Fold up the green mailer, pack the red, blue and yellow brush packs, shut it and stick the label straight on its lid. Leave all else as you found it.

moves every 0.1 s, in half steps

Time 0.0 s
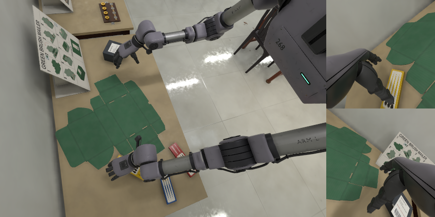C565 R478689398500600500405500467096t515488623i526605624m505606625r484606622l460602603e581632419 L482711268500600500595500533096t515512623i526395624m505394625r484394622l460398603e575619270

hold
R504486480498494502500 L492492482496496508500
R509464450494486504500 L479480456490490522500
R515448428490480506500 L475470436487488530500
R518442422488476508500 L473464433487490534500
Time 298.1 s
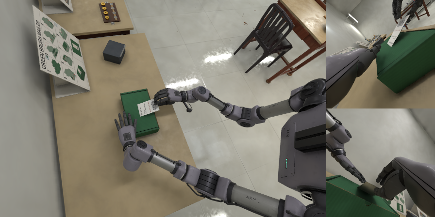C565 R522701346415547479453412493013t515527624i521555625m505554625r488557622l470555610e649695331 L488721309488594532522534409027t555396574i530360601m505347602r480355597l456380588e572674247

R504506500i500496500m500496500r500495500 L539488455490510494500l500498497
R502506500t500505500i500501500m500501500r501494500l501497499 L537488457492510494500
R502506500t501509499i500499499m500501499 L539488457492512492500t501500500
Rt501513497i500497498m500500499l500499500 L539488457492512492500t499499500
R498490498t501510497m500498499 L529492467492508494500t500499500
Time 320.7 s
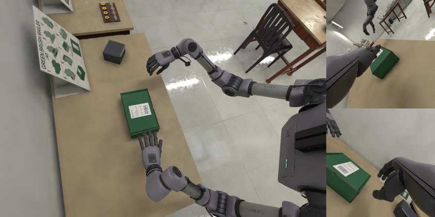C565 R516686386460589480421455459040t515519625i523574625m505574625r487575621l466575609e620670365 L515703280486597521504522403029t555396574i530357597m505347602r480356598l456380588e592690225

hold
hold
hold
hold
hold
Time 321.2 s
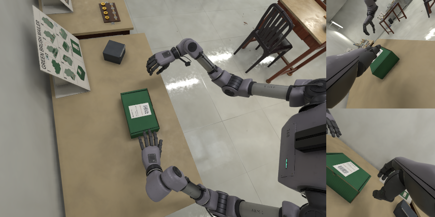C565 R516686386460589480421455459040t515519625i523574625m505574625r487575621l466575609e620670365 L515703280486597521504522403029t555396574i530357597m505347602r480356598l456380588e592690225

done
